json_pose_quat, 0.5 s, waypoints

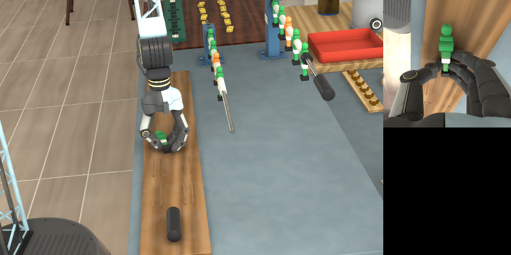R 583 -113 24, -1 0 -100, 94 35 -1, 12, tips 0 -22 176, 30 18 178, 0 13 178, -30 18 178. Camera 853 -1588 873, -11 87 -48, 99 9 -8
{"arm": {"position": [0.583, -0.113, 0.024], "rotation": [0.002, -0.569, -0.822, 0.002], "gripper": 0.012, "thumb": [0.000, -0.022, 0.176], "index": [0.030, 0.018, 0.178], "middle": [0.000, 0.013, 0.178], "ring": [-0.030, 0.018, 0.178]}}

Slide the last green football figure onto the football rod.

{"arm": {"position": [0.595, -0.142, 0.058], "rotation": [-0.010, -0.653, -0.757, -0.010], "gripper": 0.000, "thumb": [0.000, 0.019, 0.151], "index": [0.030, -0.006, 0.168], "middle": [0.000, -0.010, 0.167], "ring": [-0.030, -0.006, 0.168]}}
